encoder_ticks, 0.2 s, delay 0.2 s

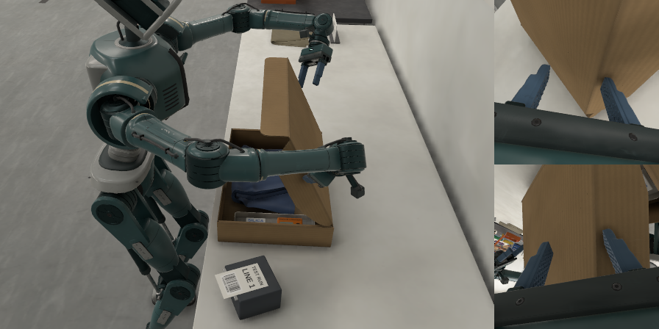R joints 98 44 -102 60 -35 91 -135, 530 -225 1077, -24 69 -68, -58 -66 -47, 67. L joints 91 47 -87 65 137 -91 -128, 524 219 1083, -22 -71 -67, -59 64 -49, 68. Torso joints 428. Base. Camera 409 -1174 1811, -5 79 -61, 100 7 1
3160,2549,888,2734,1651,3078,517,67,3080,2578,1058,2785,3603,1008,591,68,428,0,0,2048

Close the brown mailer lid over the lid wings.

3156,2537,884,2707,1649,3126,504,73,3078,2571,1055,2765,3605,963,582,73,428,0,0,2048
